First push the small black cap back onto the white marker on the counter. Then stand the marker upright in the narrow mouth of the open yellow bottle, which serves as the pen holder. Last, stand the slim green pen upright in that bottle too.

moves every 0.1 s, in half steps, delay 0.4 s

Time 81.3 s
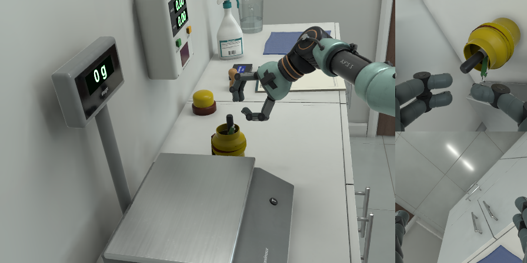C531 R673613607500600500415500448126t500425646i512574647m488574647e712581543 L512622475429565525538567436018t500519629i512483630m488483630e585580386

L496504492536468466500
L498504492535468468500
L498504492533466467500
L498504492533464467500
L498506492531466469500
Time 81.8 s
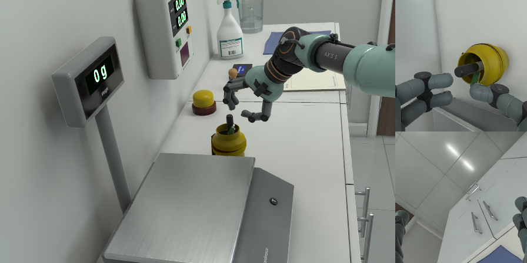C531 R673613607500600500415500448126t500425646i512574647m488574647e712581543 L510624474444575534572565475018t500518630i512483631m488483631e580567384

L498506490531464469500
L498506490531464469500
L498506492529464469500
L500506492527466471500
L500506492525468475500
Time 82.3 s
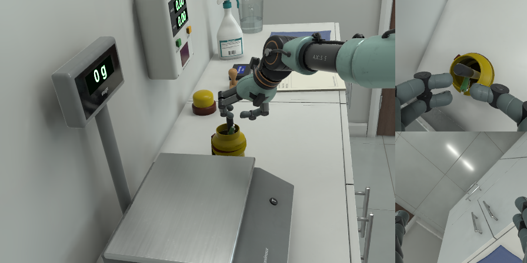C531 R673613607500600500415500448126t500425646i512574647m488574647e712581543 L509626473455579542589540519018t500518630i512483631m488483631e579561383

L500508492523472477500
L502506494519476481500
L504504496515480485500
L504502496
L504498496502498498500
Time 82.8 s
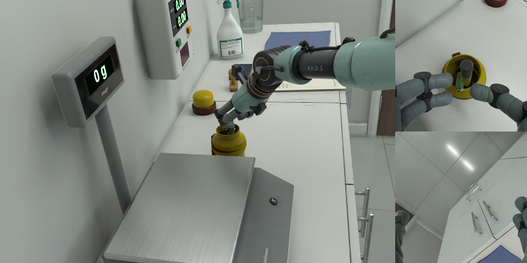C531 R673613607500600500415500448126t500425646i512574647m488574647e712581543 L508629471462578550583505555018t500518630i512483631m488483631e579560383

hold
hold
hold
L504496498
L504500498500504504500
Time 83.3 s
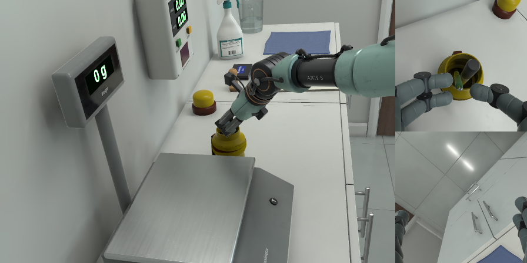C531 R673613607500600500415500448126t500425646i512574647m488574647e713581543 L507631471464576553574489566018t500518630i512483631m488483631e579562382

L504506498496512508500
L502512498494516510500
L502514500494516510500
L502516500496512506500
L502516500
L502510500
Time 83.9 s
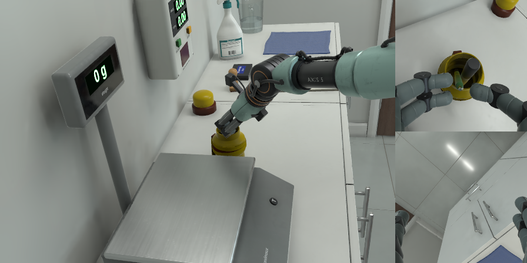C531 R673613607500600500415500448126t500425646i512574647m488574647e713581543 L507632471464576554577492563018t500518630i512483631m488483631e580563382

L504502498
hold
hold
hold
hold
